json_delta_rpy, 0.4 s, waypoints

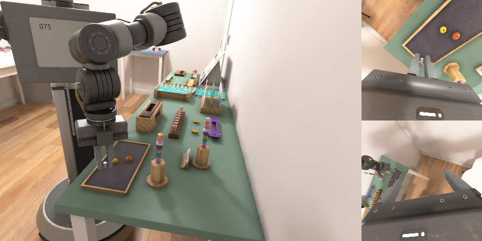R 415 -338 339, 63 29 -72, 14 -95 -27, 110. L 577 76 67, 0 0 -100, -9 100 0, 14. Base. Camera 1043 57 407, -82 39 -42, 39 91 9

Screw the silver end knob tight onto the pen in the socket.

{"right": {"position": {"x": -0.5, "y": 0.0, "z": 0.1}}, "left": {"position": {"x": 12.5, "y": 46.9, "z": 100.4}, "rotation": {"roll": 0.1, "pitch": 0.2, "yaw": 0.0}, "grip": 0.00}, "base": {"forward": -0.1, "left": 0.0, "turn_left": 0.0}}
